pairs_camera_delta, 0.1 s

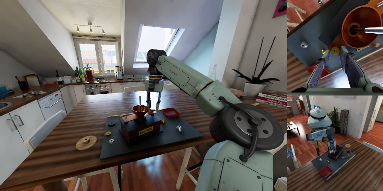R 52 59 518, -2 93 36, -95 -13 27, 32. Base. Head 13 19. Camera 353, 0 -95 -32

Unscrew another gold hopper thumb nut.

position x=+6 y=+1 z=-2 rotation rx=-0.5 ry=+26.6 rz=+10.2 | base forward=+0 left=+0 turn_left=+0.0
